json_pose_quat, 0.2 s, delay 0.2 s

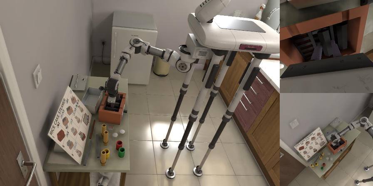R 712 120 87, -5 -27 -96, -16 -95 28, 30. Base. Camera 712 1255 1113, -12 -77 -62, -99 6 12
{"arm": {"position": [0.712, 0.120, 0.087], "rotation": [0.139, 0.987, -0.083, -0.012], "gripper": 0.030}, "base": [0.000, 0.000, 0.000]}

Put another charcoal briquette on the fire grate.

{"arm": {"position": [0.712, 0.121, 0.083], "gripper": 0.045}}
